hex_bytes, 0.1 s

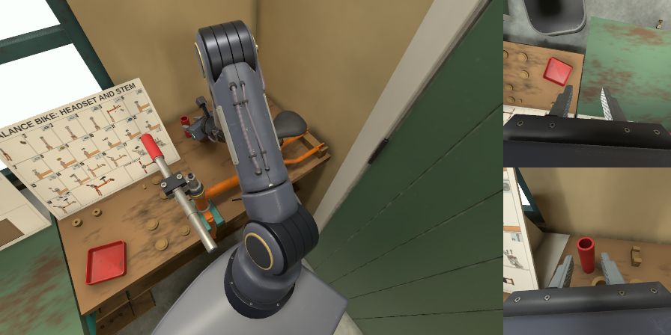R -219 644 614, -66 50 57, 65 0 76, 44. L -466 442 31, 0 100 0, -78 0 -63, 46. Base. Camera 1512, 0 84 55, 100 0 0

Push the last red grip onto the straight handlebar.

7FF7FF8178008008009A580080080080080080095F800800800
